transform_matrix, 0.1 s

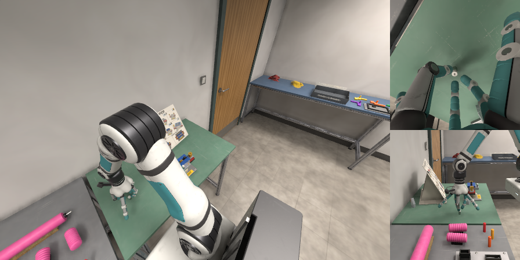R 487 71 43, 1 0 -100, -26 -97 -1, 25, tips 0 -20 147, 113 -36 129, 12 16 147, -12 17 147, -113 -36 129. Base. Camera -6 119 771, 47 -63 -63, -80 -60 0
matrix: 0.966 -0.258 0.014 0.487 -0.258 -0.966 0.003 0.071 0.013 -0.006 -1.000 0.043; gripper: 0.025; thumb: 0.000 -0.020 0.147; index: 0.113 -0.036 0.129; middle: 0.012 0.016 0.147; ring: -0.012 0.017 0.147; little: -0.113 -0.036 0.129
base: 0.000 0.000 0.000

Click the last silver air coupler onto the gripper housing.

matrix: 0.966 -0.258 -0.002 0.487 -0.258 -0.966 0.002 0.072 -0.002 -0.001 -1.000 0.029; thumb: 0.000 -0.021 0.147; index: 0.112 -0.036 0.130; little: -0.113 -0.037 0.128
